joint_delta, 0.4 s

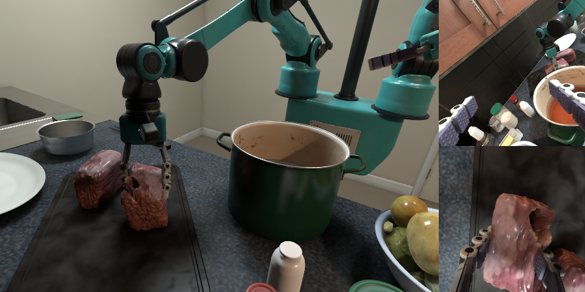R joints 7 68 114 6 84 131, 781 -240 62, 11 9 -99, 67 -74 0, 57. L joints 17 2 145 77 48 74, 536 134 356, 84 -51 -17, -53 -74 -41, 116. Torso joints 283. Camera 1096 124 382, -77 -48 -42, -54 84 5

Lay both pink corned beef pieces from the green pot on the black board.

R499503502500501501536
